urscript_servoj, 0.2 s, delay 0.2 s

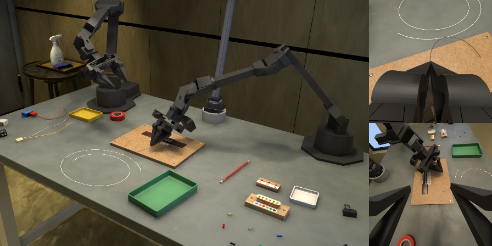R joints 13 -20 128 55 65 91, 304 -257 207, 5 77 -63, 99 -13 -8, 66. L joints 68 43 68 144 -42 58, 366 -87 39, 55 -32 -77, -52 -85 -2, 0. Camera 1311 433 607, -84 -36 -41, -41 91 3
servoj([0.2306, -0.3427, 2.2353, 0.9538, 1.1417, 1.5938]) # right
rq_move(0) # right
servoj([1.1947, 0.7590, 1.1801, 2.5135, -0.7353, 1.0077]) # left
rq_move(255) # left

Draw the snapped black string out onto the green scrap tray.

servoj([1.1535, 0.8004, 1.0691, 2.5685, -0.7757, 0.9167]) # left
